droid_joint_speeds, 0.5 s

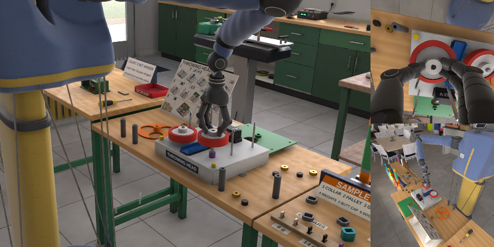R joints 93 64 -124 132 -65 -20 53, 470 -362 936, 0 0 -100, -19 98 0, 29, tips 0 -26 176, 15 26 178, -15 26 178. Torso joints 875. Base. Camera -515 -1518 1548, 55 75 -36, 81 -58 3

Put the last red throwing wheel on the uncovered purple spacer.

[-0.22, -0.01, 0.07, -0.10, 0.08, -0.11, -0.10, 0.91, 0.000, 0.000, 0.000, 0.000, 0.000, 0.000, 0.000, 0.000, 0.000, -0.005, 0.000, 0.000, 0.000]
